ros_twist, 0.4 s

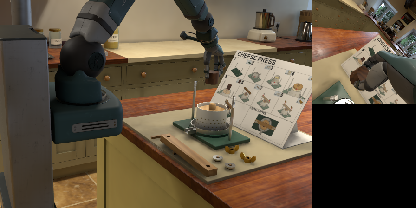R 638 245 210, 0 0 -100, 93 36 1, 43, tips 16 17 124, 21 75 125, 4 74 125. Base. Camera -203 -934 530, 43 85 -30, 90 -44 4

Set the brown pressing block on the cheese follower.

twist: {linear: {x: -0.124, y: -0.179, z: -0.034}, angular: {x: -0.01, y: -0.01, z: -0.22}}
gripper: {position: 0.028}
thumb: {thumb_x: 0.000, thumb_y: 0.000, thumb_z: 0.000}
index: {index_x: 0.000, index_y: 0.000, index_z: 0.000}
middle: {middle_x: 0.000, middle_y: 0.000, middle_z: 0.000}
cmd_vel: {linear: {x: 0.000, y: 0.000}, angular: {z: 0.000}}
